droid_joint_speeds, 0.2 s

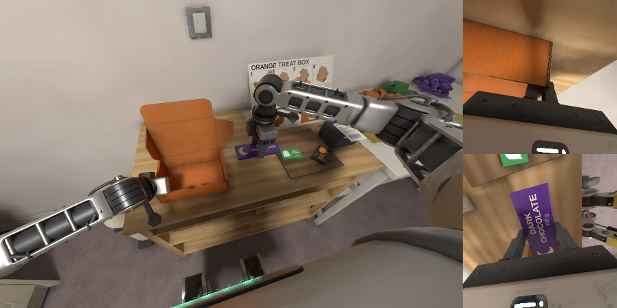R joints 67 46 -73 103 74 -93 -34, 439 -203 119, 0 0 -100, -100 4 0, 58. L joints 39 45 -73 120 17 -76 71, 428 148 42, 57 -3 -82, 5 100 0, 9. Torso joints 398. Base. Head -15 50. Camera 113 -20 516, 62 -17 -77, -26 -97 0

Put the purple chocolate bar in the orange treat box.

[0.13, -0.72, -0.20, -0.21, -0.08, -0.06, 0.52, 0.50, -0.01, 0.00, 0.00, -0.01, -0.01, 0.01, 0.00, 1.00, 0.005, 0.000, 0.000, 0.00, 0.00, 0.00]
